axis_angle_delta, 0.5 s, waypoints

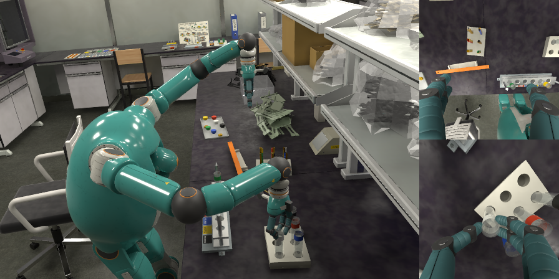R 551 -245 924, 0 0 -100, 62 79 0, 19, tips 0 -17 143, 12 18 145, -12 18 145. L 479 289 1201, 0 -1 -100, 0 -100 1, 126, tips 0 75 145, 12 -74 147, -12 -74 147. Base. Camera 465 -1198 1702, -10 90 -42, 99 8 -8

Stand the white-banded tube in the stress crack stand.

right position: -3.7 5.6 6.0; rotation: 0.06 -0.07 -1.00 3.3; gripper: 0.4; thumb: 0.0 3.0 -1.6; index: 0.0 -2.5 -1.1; middle: 0.0 -2.4 -1.0
left position: 0.0 0.0 0.0
base: 0.0 0.0 0.0
